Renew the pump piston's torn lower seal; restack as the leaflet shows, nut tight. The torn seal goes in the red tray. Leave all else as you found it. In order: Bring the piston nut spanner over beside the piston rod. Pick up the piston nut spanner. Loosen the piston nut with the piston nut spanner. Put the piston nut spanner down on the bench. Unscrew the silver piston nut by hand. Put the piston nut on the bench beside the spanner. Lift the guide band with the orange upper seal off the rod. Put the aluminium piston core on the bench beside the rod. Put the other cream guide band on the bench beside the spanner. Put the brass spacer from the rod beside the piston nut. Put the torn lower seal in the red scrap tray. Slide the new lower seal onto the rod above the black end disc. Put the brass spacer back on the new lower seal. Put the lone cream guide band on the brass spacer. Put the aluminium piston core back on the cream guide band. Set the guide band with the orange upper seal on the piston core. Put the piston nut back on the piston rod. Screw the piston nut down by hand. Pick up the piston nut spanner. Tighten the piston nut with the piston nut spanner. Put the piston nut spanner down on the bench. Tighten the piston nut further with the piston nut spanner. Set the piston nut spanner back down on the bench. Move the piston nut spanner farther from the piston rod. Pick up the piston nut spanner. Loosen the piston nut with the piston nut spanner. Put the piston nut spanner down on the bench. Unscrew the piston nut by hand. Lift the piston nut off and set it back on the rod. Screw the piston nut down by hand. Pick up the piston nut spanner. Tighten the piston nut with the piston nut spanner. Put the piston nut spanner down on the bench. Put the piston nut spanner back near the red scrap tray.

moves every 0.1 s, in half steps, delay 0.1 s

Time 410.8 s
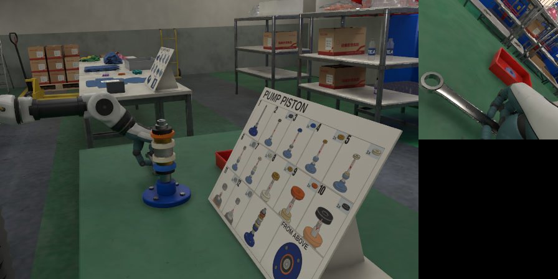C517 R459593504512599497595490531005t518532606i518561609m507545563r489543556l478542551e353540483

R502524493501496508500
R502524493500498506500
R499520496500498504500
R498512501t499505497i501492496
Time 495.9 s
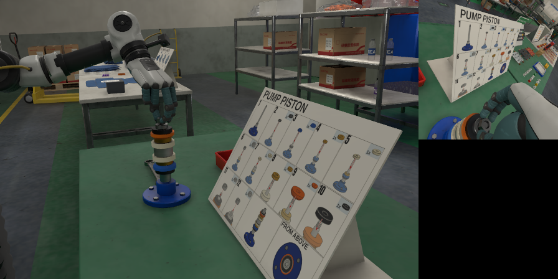C517 R470550469500600500581500442020t515529624i524563625m506565624r490541557l478540552e372525473

R498496501500376500500t500499500i500501500
R499496503500378500500i500502500r500500502l501499502
R497496503502384499500t500499501m500501501r500501505l501499505
R496496501502390499500t500499501r500500505
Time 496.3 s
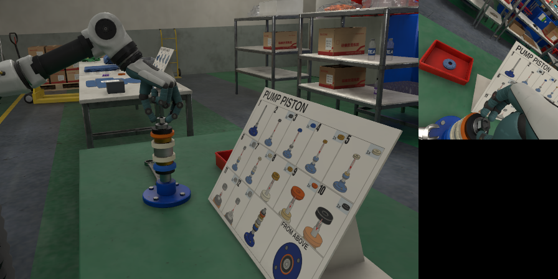C517 R470550469500600499598501519022t515528624i524565625m506565624r490540559l478540553e371523457

R496494501503398501500t500503501i500497501m500497501r500500506l500500505
R498496501503410501500t500505500m500496500
R498494501503420501500t500505500i500495500m500496500
R496496501502434499500t501509498i499496499m500497499
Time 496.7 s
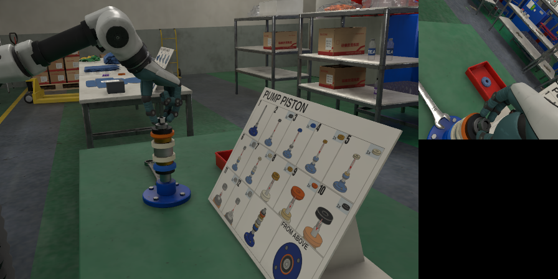C517 R470550469500600499571501570019t515530625i524564626m506563625r491540565l478539559e377515454

R495494504502468499500t501515495i499494497m500494497r500500497l501500498
R494496502500512500500t500512496i499495498m500496498
R496494501499554498500t500513496i499494498m500495498l501500497
R496494501499582498500t501516495i499493498m500494498r499500497
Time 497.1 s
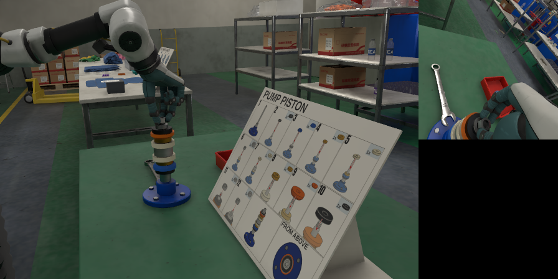C517 R470550469499600500556500583013t515532624i524561625m506561624r491541563l479539557e379511455

R497494503499596498500t502517495i499492498m500493498l500500498
R497494503500600500500t504516495m500495498r500500497l500500498
R498494505500606500500t504513496i499494498m500496498r500501497l500501498
R498494505499614498500t505510497i499496499m500498499l500501498
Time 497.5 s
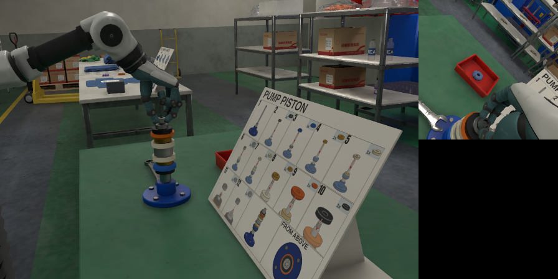C517 R470550469500600500591500542011t513534624i524561625m506559624r490540560l479540555e372521455

R498494505497622499500t505507498i499497499m500499500r500501497l500501498
R500494504497624499500t505506498i499498499r500501498l500501498
R500494504498626501500t504505499m499500500
R500494504498622501500r500501501l501500500
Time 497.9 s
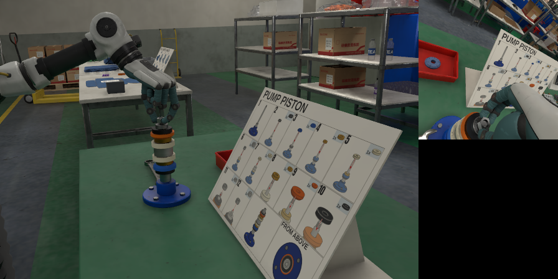C517 R470550469500600501594500466013t514533624i524561625m507560625r490542557l478541552e370526469

R499494503498612501500t504508498i499497499m500499499
R499494503497572499500t504510497i499496499m500498499r500501500
R498494501497532499500m500497499l500501499
R498494501t505511497i500495499r499500499
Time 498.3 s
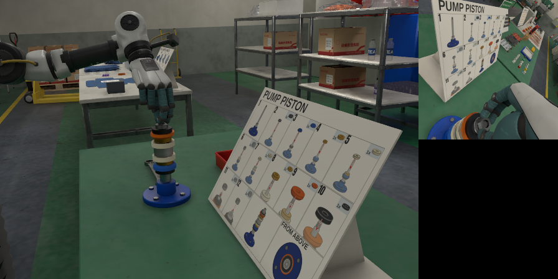C517 R470550469500600501549501413013t514533624i523561625m506560624r490543558l479541552e378517484

Rm500496499r499500499
Rt504511497
R499494503500494500500t502506498i499497499m500498499
R499494503500484500500t499500500i499500500m500501500
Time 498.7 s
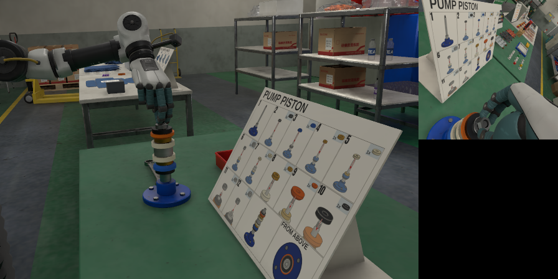C517 R470550469500600500546500411012t515533624i524561625m506560625r490543557l478542551e378516485

R498496501500456500500t500498500i500502500m500503500r501500500
R498496501501418502500t500496500i500504500m500505500
R498496501501390502500i500504500
R497496499500378500500i500502500
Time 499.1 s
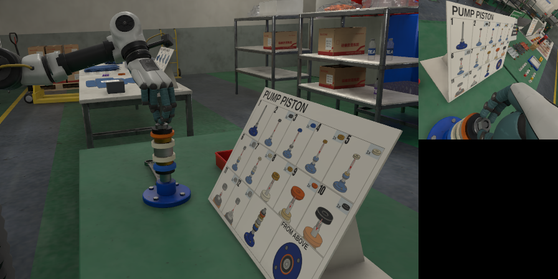C517 R470550469500600500569500428018t514530624i524564625m506563625r490543557l478542551e375522479

R496496500499376498500t501498500i500501500m500501500r500498503l500499501
R496496500500376500500m500501500r500497504l501497503
R496496501500382500500r499499506l500498505
R498496501502388499500r499500504
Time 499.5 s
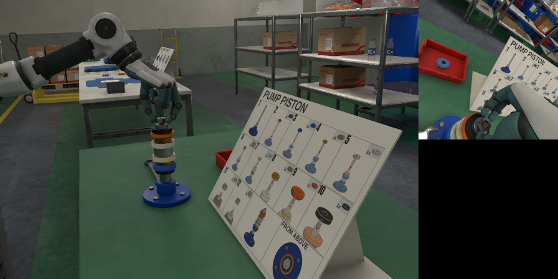C517 R470550469500600499600500501023t515528624i524566625m506565625r491541559l479540552e370526462

R498496501502394499500t500504500i500495500m500496500r500500505l500500505
R498494501503406501500
R498496501503416501500t500504500
R498496501501424502500t500503499m501500500
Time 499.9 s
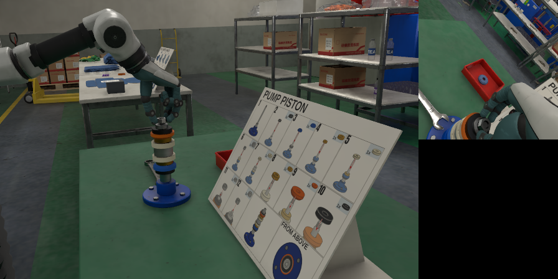C517 R470550469500600500571500571018t515529624i524562625m506562625r490540566l479539559e378513455

R497494503502452499500t501513496i499495498m500496498r500500498l500500499
R495494504500488500500t502521492i498490496m500492496r500500497l501500497
R494496500499536498500t502524491i498490496m499491496
R494494502499570498500t503524491i498488496m500493497r500500497l501501497
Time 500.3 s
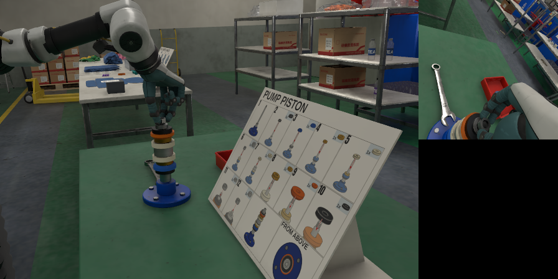C517 R470550469500600500550500587012t515532623i523560625m506559623r490540564l479539558e382507457

R495494504499592498500r500500497
R497494503500598500500r500500497l500500498
R498494505500604500500t504519493i499489496m499494498r500500497l500500498
R498494505499610498500t504516494i499491497m499495498l500500498
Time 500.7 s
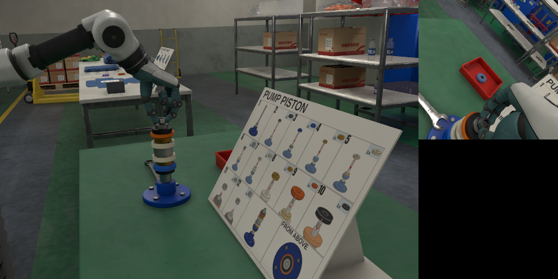C517 R470550469499600500587500550011t513534623i523560625m506559623r491540560l479540555e372520454

R498494505499618498500t504514496i499493498m500497499r500501497l500501498
R499494503499624498500t504512497l500501498
R499494503498628501500t504511497i499494498m500498500
R499494503498624501500t504509497i499495498m500499499r499501499l500501499
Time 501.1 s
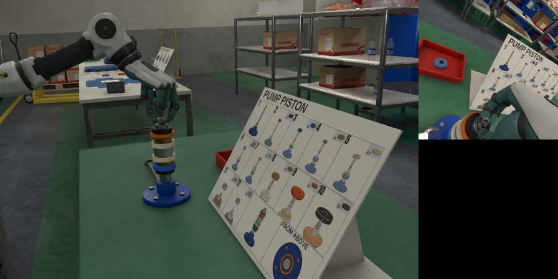C517 R470550469500600501597500476012t513533624i524560625m506559623r491541557l479541552e370526467

R499494503497620499500t504508498m500499500
R499494503497588499500t502504499i499498499m500499500
R499494503497536499500t500501500i500500501m500499500r501499500l500499500
R498496501498476501500t500498500i500502500m500502500
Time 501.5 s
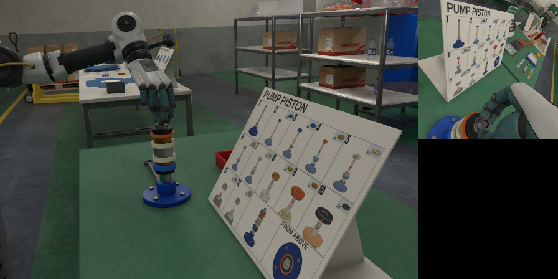C517 R470550469500600501554501416013t513532624i523561625m506560624r490542556l478542551e377518483

R498496501500422500500t501496500i500504500m500504500
R496496501500390500500m500504500
R496496500500376500500
R496496501500374500500t500499500i500502500r500500502l501500501
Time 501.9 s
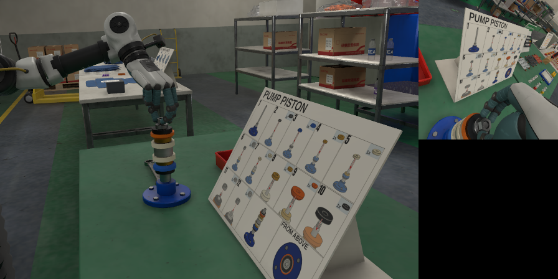C517 R470551469500600500582501442020t514528624i523564625m506563624r491541556l478541551e373524476

R498494501500378500500t501499500m500502501r499501504l501499503
R498494501502384499500r499499505l501498504
R498496501502390499500m500502501r499499503l500499505
R498496501502396499500t501504500i500496500m500496500r500500506l500499506
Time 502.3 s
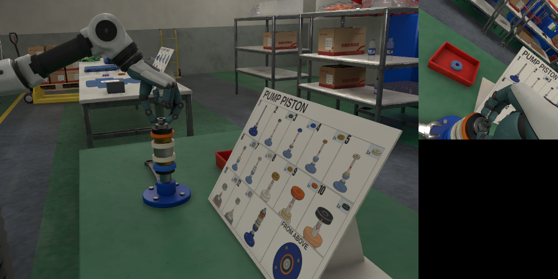C517 R470550469499600499598501520023t514527624i523566625m506565625r490540560l479540554e370524458

R496496501502406499500l500500504
R496494500503416501500i500496500
R497494499501424502500t500503500i500499500m500499500
R496494501502450499500t500514496i499495498m500495498r500500498l500500498
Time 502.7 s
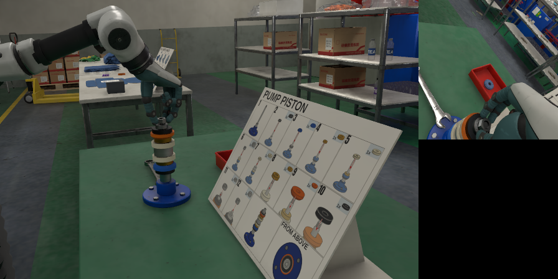C517 R470551469500600500566500575017t516530624i523562625m506562625r490540566l479539559e377514455

R496494506502488499500t502524491i498490496m500490495r500500497
R494496502500534500500t502522491m500492496l501500497
R496496501498570501500t503522492i499490497m500492497r500500497
R495494504499592498500r500500497l501501497
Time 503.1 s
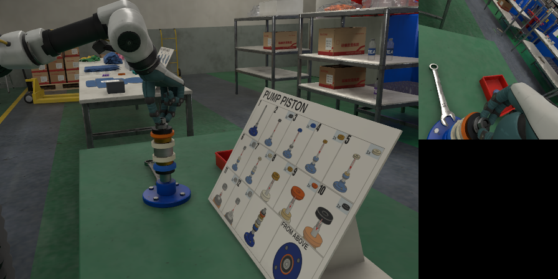C517 R470551469499600500556500583011t515533623i523561624m506559623r490540563l479539557e380509456

R496494506499600498500r500500497
R498496505499604498500t503518494i499491497m499493497r500500497l500500498
R498496505500610500500t504515495i499493498m499494498r500500497l500500498
R498496505499618498500t503513496i499494498m500496498l500500498
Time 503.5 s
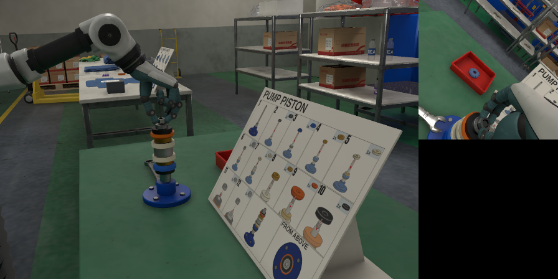C517 R470550469499600500594500534011t514533624i524560625m506559624r491540560l479540554e371522456

R500496504497624499500t503511497i499495499m500497499r499501498l500501498
R500496504498626501500t503509498i499496499
R499494503498624501500m500498499l500501499
R499496503497618499500t503509498i499497499r500501499l500501499
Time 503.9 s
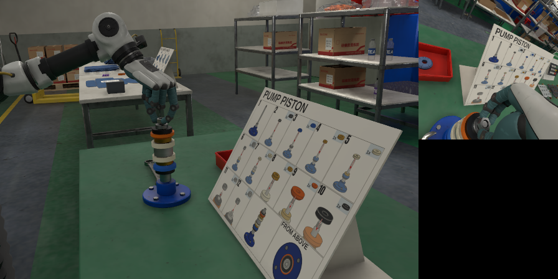C517 R470550469499600501590501456013t514532624i524560625m506559624r490541557l479541552e371525472

R499494503497594499500t503508498
R497494503497552499500t503507498i499498499m500499500r500502499
Rt504507498
R498494501m500498499
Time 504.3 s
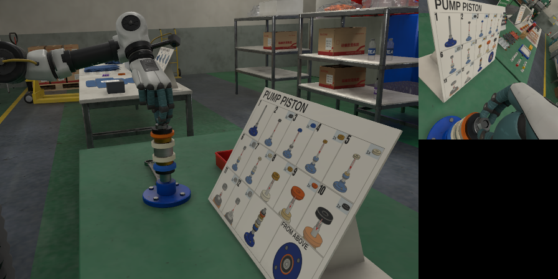C517 R470550469500600500548500412014t514532624i523561625m506560624r490542556l478542551e378517484

Rt503509497i500495498m500496498
Rt502508498i500496499m500497499
R499494503500490500500t501503500i500499500m500499500
R499496503500474500500t500499500i499502500m500502500
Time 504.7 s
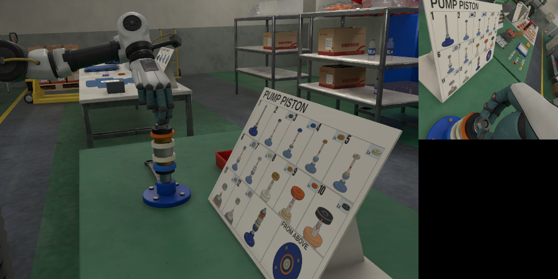C517 R470551469500600500547500412013t515532624i524561625m506559624r490543556l478542551e378516485

R500496500500438500500t500497500i499503500m500504500
R498498501500402500500t500496500i500504500m500504500
R497496499500380500500i500502500
R496496500500376500500m500502500r500499501l500500501
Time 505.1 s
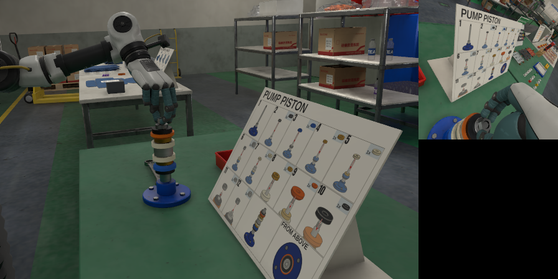C517 R470551469500600500582500443021t515528624i523565625m506564625r490543556l478542551e372525473

R496494500500378500500i500501500m500502500r500498504l500499504
R496496501502380499500i501501500r500499503l501497504
R498496501502386499500r500499506l501498505
R498496501502390499500l500500503
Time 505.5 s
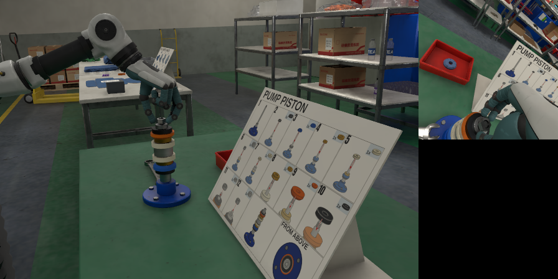C517 R470551469500600499598500520023t515527624i523566625m506566625r490541559l479539555e371523457

R498494501502400499500t500505500i500497500m500496500r500499506l500500504
R496494501503412501500
R497494499501420502500i500496500
R496494501500436500500t500502499i500501500m500501500
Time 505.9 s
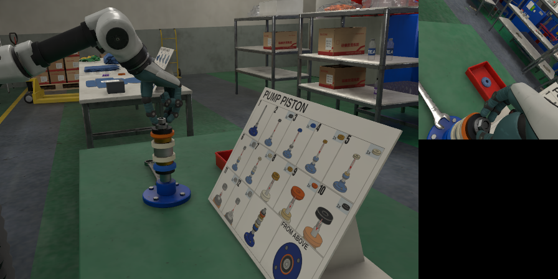C517 R470551469500600500571500571019t515529625i524564625m506563625r490540566l478539559e376515454

R497494503502468499500t500510497i499498499m500498499r500500498l501500499
R495496504500510500500t502518494i499494498m500493497r500500497l501500497
R496496500500554500500t503527489i498489496m499489495r500500497
R495496504500582500500t503529488i498488496m499490496r500500497l501500497
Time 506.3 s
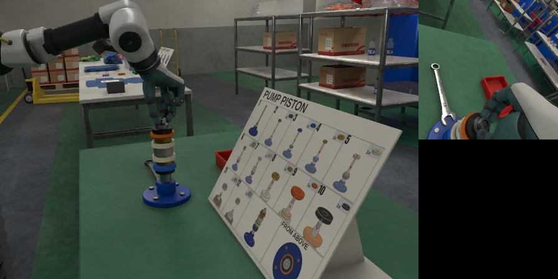C517 R470551469500600500552500585013t515532624i523561624m506560623r490540565l479539558e381508457

R496494506499598498500t504527489r500500497
R498494505499602498500t504525490r500500497l500501498
R498496505499606498500t504523491i499489496m500493497r500500497l500500498
R500496504499616498500t504520493i499491498m500494498l500500498
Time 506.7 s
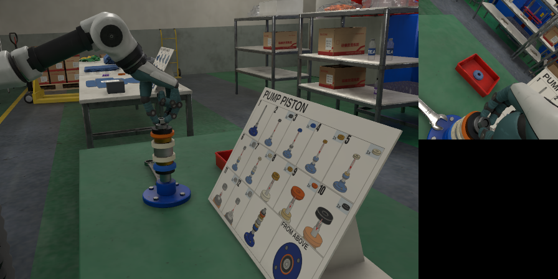C517 R470551469499600500590501543010t514534623i523561624m505559623r490540561l479539555e372521455

R500494504499622498500t503516494i499493498m501496498r500501497l500501498
R500494504499628498500t503514495i499494498m501497499
R501496504499626498500t503511496i500496498m500498499l500501499
R501494504497622499500t503510497m500498499r499501499l500501499
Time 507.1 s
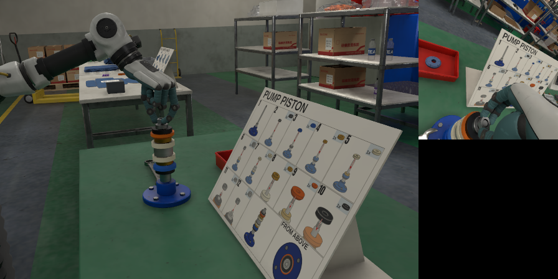C517 R470551469499600501594501466012t514534624i523561625m506559624r490541558l479540552e370526469

R501494502497610499500t502508498i499497499
R499494503t501503499i499499500m500499500r501500500
R499494503497508499500t500499500i500501500m500501500r501499501l500499501
R498496501500446500500t501498500i500503500m500503500
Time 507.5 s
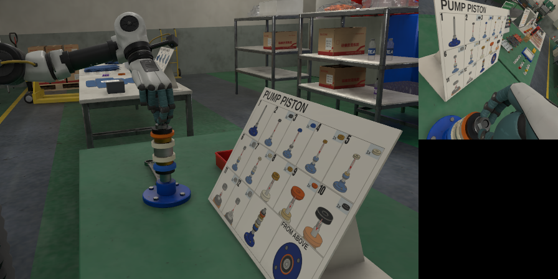C517 R470551469500600500552501414013t513532624i523562624m506560624r490541557l478541551e378517484

R497496499500404500500t501497500i500504500m500503500
R497496499500380500500i500502500
R496494501501376497500i500499500m500501500
R498494501502376499500t500498500i500499500m500501500r500500501l501500501
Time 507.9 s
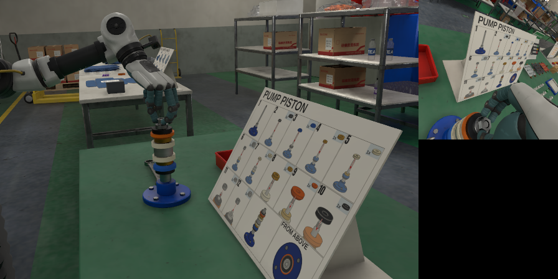C517 R470551469499600500587501451020t514529624i523565624m506563624r491540558l478540552e372525473

R496496501502380499500i500501501m500502501r499500503l501499502
R498494501502384499500t501498501r499500504l501498503
R498496501502392499500m500502501r500499503l500499505
R498494501502400499500t501504500i501496500m500496500r500500506l500500505
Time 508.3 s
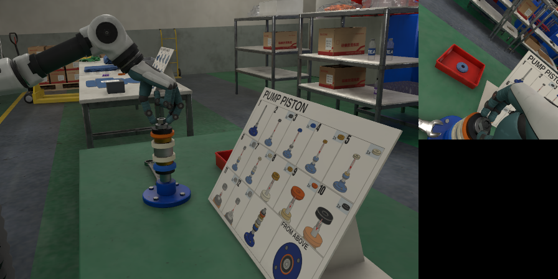C517 R470551469499600500596501529023t514527624i523566625m506565625r490540561l479539554e371523457

R496496500502414499500t500506500m500496500
R497494499500422500500t500502500i501500500m501500500r500501503
R497494499500434500500t501510498i499497499m500498499r500501499l500500499
R497494503502468499500t502519493i498492497m500493496r500500497l500500497
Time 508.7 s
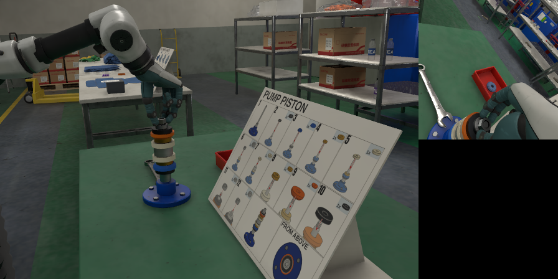C517 R470551469500600500562500579017t515530625i524563625m506562625r490540566l479539559e379512455

R495496504500508500500t502525490i498489496m499490495l501500497
R497496503500548500500t502520492i499492497m500494497r500500497l501501497
R495494504500576500500t503522492i499490497m500493498r500500497
R496494506499592498500t503523492i498489497r500500497l500500498
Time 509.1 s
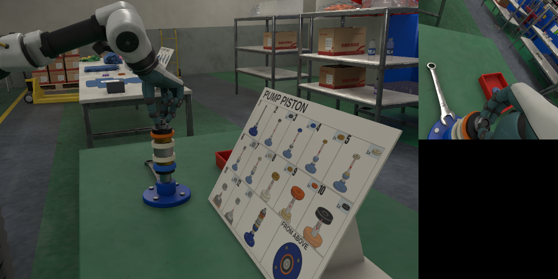C517 R470551469499600500559501581012t515533623i524561624m506559623r490540563l479539556e379511455

R498494505499602498500m499492498r500500497l500500498
R498494505499606498500t504520493i498490497l500500498
R498496505499614498500t504516495i499493498m500495498r500501497l500501498
R500496504499622498500t503513496i499495498m500497499l500501498
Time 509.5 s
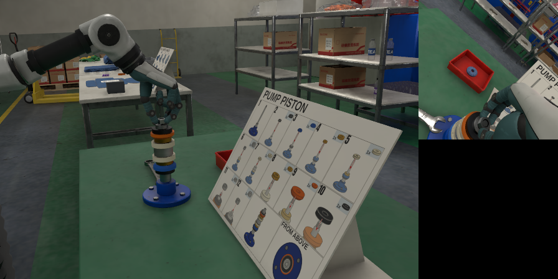C517 R470551469499600500595501530011t514533624i523561625m506559624r491540559l479540553e371523456

R500496504499626498500t503509497i499496498m500499499
R500494504497628499500t502508498i500497499m500500499r499501499l500501499
R500494504497624499500t502507498m501500500
R499494503497618499500t503511497i499495499m500498500r499502499
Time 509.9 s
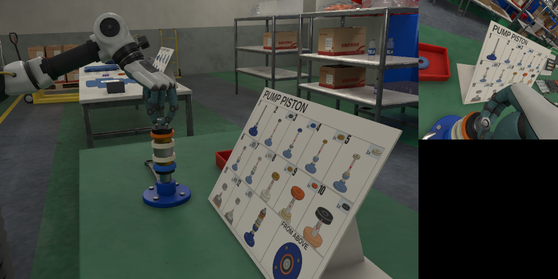C517 R470551469499600501587501451013t515532624i523561625m506560624r490541557l479541551e372525473

R499494503497582497500t504514496i499494499m500495499
R498492501497540497500t504513496
Ri499494498
Rt504510497i499495498m500496498
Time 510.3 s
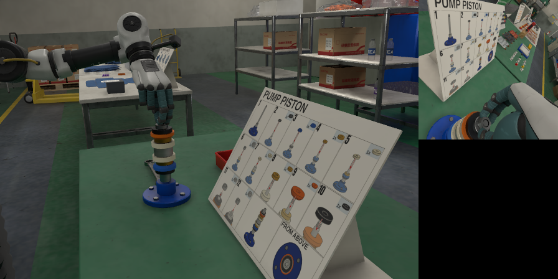C517 R470551469499600500548500412013t514533624i524561625m506560625r490543556l478542551e378517484

R500494500499502498500t503509498i499496499m500498499
Rt503508498
hold
R499494503499498498500t502505499i500498499m500499500
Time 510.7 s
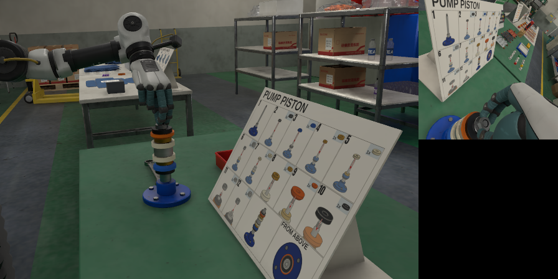C517 R470551469499600500547500412013t515532624i524561625m506560624r490543556l478542551e379516485

R501494502499488498500t500501500i500499500
R500496500501466497500t500498500i500502500m500502500
R500496500502428499500t500496500i500504500m500504500
R496496501500396500500t500496500i500505500m500504500
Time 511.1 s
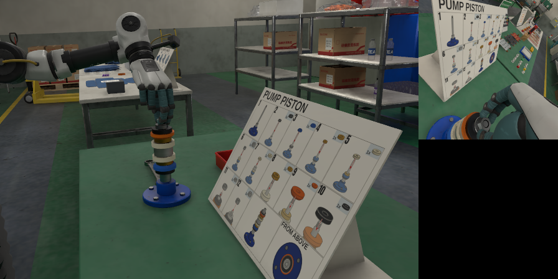C517 R470551469499600500555500417016t515530625i524562626m506561625r490543556l478542551e377518483

R496496500499378498500i500503500
R496496500501376497500r500499502l500499501
R497494499502376499500m500501500r500498503l500499504
R498494501502380499500m500502500r501497504l500499503
